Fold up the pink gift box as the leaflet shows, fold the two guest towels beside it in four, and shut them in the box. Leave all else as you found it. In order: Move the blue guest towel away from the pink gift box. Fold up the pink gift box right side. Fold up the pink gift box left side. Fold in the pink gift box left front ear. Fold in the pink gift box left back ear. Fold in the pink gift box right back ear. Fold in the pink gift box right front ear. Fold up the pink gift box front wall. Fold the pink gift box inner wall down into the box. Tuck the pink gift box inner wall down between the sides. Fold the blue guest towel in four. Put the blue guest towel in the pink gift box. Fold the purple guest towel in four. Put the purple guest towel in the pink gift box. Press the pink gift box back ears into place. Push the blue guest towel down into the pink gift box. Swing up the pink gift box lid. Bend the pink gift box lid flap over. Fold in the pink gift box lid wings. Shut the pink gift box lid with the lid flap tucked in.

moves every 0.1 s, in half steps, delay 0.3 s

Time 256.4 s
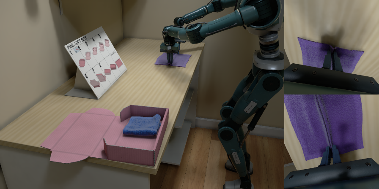C526 R556654735494599484405500532008e628578764 L540654689506598516405500532007e565588610

R478460487 L477462484
R478462487 L479460485
R476460486 L476460486
R476460486 L476462486
R479464488 L478466487
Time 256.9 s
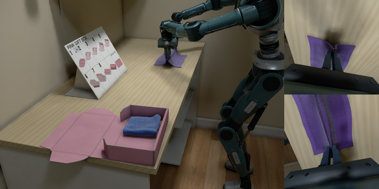C526 R551645732494599484405500532008e624574762 L535644686505598517405500532007e562584608

R481470489 L481468489
R483472490 L481472489
R483472490 L481472489
R484472488 L481472489e493480496
R483470490 L481472489e493478496
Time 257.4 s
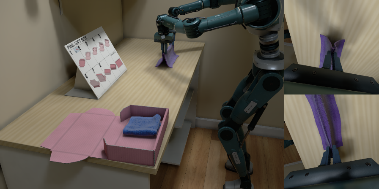C526 R546636729494599484405500533008e619571759 L529635682506598517405500532007e560580606

R483470490 L481472489
R483474490 L485474491
R490484494 L490482494
hold
hold
